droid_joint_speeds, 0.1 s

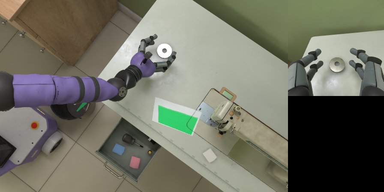R joints 53 70 7 67 105 37 -46, 687 -496 827, 91 -11 -41, -13 -99 -1, 75, tips 18 -46 147, 18 45 147, -18 45 147, -18 -45 147. Torso joints 500. Camera 410 -615 1742, 10 8 -99, 59 -81 0

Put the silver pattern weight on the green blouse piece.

[-0.09, 0.23, -0.01, -0.33, -0.07, -0.06, 0.14, 0.47, 0.000, 0.025, 0.000, 0.000, -0.070, 0.000, 0.000, -0.070, 0.000, 0.000, 0.070, 0.000, 0.000]
